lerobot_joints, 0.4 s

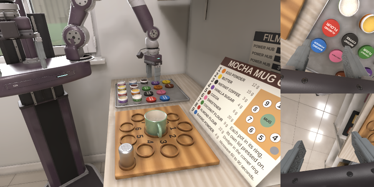R joints -24 2 10 114 0 55 24, 345 -59 330, 0 0 -100, 0 100 0, 94. L joints 59 21 30 102 1 27 24, 248 495 145, 1 0 -100, -99 11 -1, 64. Torso joints 811. Base. Camera 893 -67 436, -74 54 -41, 61 79 -5
{"right_j1.pos": -24.3, "right_j2.pos": 1.9, "right_j3.pos": 9.5, "right_j4.pos": 113.8, "right_j5.pos": 0.1, "right_j6.pos": 54.7, "right_j7.pos": 24.3, "right_grip.pos": 100, "left_j1.pos": 58.9, "left_j2.pos": 21.3, "left_j3.pos": 30.0, "left_j4.pos": 101.6, "left_j5.pos": 1.4, "left_j6.pos": 27.0, "left_j7.pos": 23.6, "left_grip.pos": 68, "t1.pos": 811.3, "forward.pos": 0.0, "left.pos": 0.0, "turn_left.pos": 0.0}

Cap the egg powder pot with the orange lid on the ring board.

{"right_j1.pos": -24.3, "right_j2.pos": 1.9, "right_j3.pos": 9.5, "right_j4.pos": 113.9, "right_j5.pos": 0.0, "right_j6.pos": 54.7, "right_j7.pos": 24.3, "right_grip.pos": 100, "left_j1.pos": 72.0, "left_j2.pos": 28.4, "left_j3.pos": 26.4, "left_j4.pos": 92.2, "left_j5.pos": 0.1, "left_j6.pos": 32.7, "left_j7.pos": 11.6, "left_grip.pos": 71, "t1.pos": 811.3, "forward.pos": 0.0, "left.pos": 0.0, "turn_left.pos": 0.0}
